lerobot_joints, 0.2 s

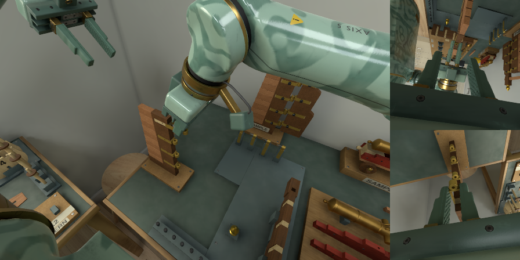R joints 112 -7 -80 90 -114 94 166, 390 185 240, 4 36 -93, -100 9 0, 16. L joints 95 82 -47 97 -92 137 71, 386 371 357, -5 -70 -71, 100 -7 0, 40. Torso joints 238. Base. Camera 181 39 486, 62 34 -71, 48 -88 0
{"right_j1.pos": 111.8, "right_j2.pos": -7.0, "right_j3.pos": -79.5, "right_j4.pos": 90.3, "right_j5.pos": -114.0, "right_j6.pos": 93.8, "right_j7.pos": 165.9, "right_grip.pos": 14, "left_j1.pos": 94.7, "left_j2.pos": 82.4, "left_j3.pos": -47.2, "left_j4.pos": 96.6, "left_j5.pos": -92.5, "left_j6.pos": 137.3, "left_j7.pos": 70.8, "left_grip.pos": 36, "t1.pos": 238.2, "forward.pos": 0.0, "left.pos": 0.0, "turn_left.pos": 0.0}

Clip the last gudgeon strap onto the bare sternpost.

{"right_j1.pos": 111.8, "right_j2.pos": -7.7, "right_j3.pos": -79.7, "right_j4.pos": 89.3, "right_j5.pos": -114.0, "right_j6.pos": 93.6, "right_j7.pos": 165.5, "right_grip.pos": 0, "left_j1.pos": 94.7, "left_j2.pos": 82.4, "left_j3.pos": -47.2, "left_j4.pos": 96.6, "left_j5.pos": -92.5, "left_j6.pos": 137.3, "left_j7.pos": 70.7, "left_grip.pos": 36, "t1.pos": 238.2, "forward.pos": 0.0, "left.pos": -0.1, "turn_left.pos": 0.0}
